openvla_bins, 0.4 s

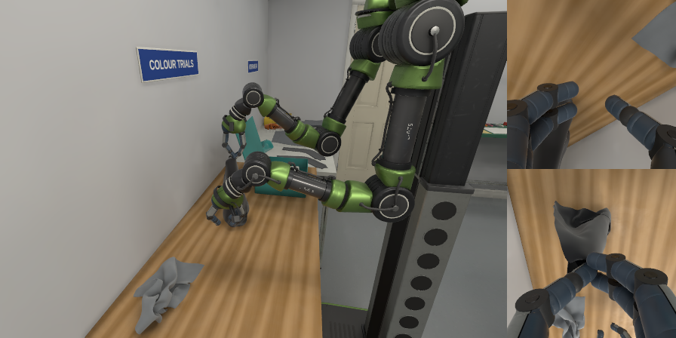R -74 -57 1017, 0 92 38, 99 6 -12, 0, tips 0 -4 146, 12 4 146, -12 6 147. L -89 161 823, -14 69 71, -95 10 -29, 26, tips 0 22 146, 12 -21 147, -12 -21 147. Base. Camera 1494, 0 -92 -38

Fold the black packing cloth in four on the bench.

152 150 133 128 130 129 1 128 128 128 128 128 128 128 128 128 129 129 133 122 131 128 52 128 128 128 128 128 128 128 128 128 128 128 128
